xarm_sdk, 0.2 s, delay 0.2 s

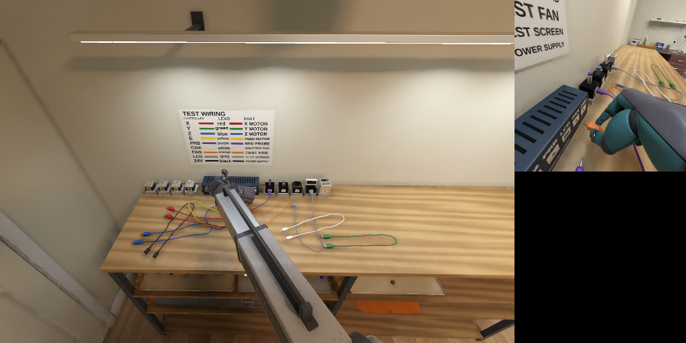R 805 -43 899, 49 -14 -86, -28 -96 -1, 0, tips 17 37 122, 16 60 122, 7 32 70, -8 29 64, -17 31 57. Base. Camera 36 146 1704, 74 -23 -64, -30 -95 0
arm.set_servo_cartesian([804.6, -42.8, 899.0, -179.4, -30.5, -16.7])
arm.set_gripper_position(0)
arm.move_thumb(16.7, 37.2, 121.8)
arm.move_index(16.0, 60.1, 121.9)
arm.move_middle(7.0, 32.4, 69.8)
arm.move_ring(-7.7, 29.2, 64.5)
arm.move_little(-16.8, 31.4, 56.9)
base.move(0.0, 0.0, 0.0)

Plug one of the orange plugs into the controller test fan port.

arm.set_servo_cartesian([811.1, -45.4, 893.3, -179.5, -30.5, -16.5])
arm.move_thumb(17.9, 44.1, 119.3)
arm.move_index(17.0, 55.0, 120.8)
arm.move_middle(7.0, 32.4, 70.8)
arm.move_ring(-8.0, 29.6, 63.1)
arm.move_little(-16.6, 31.4, 58.4)
base.move(0.0, -0.1, 0.0)
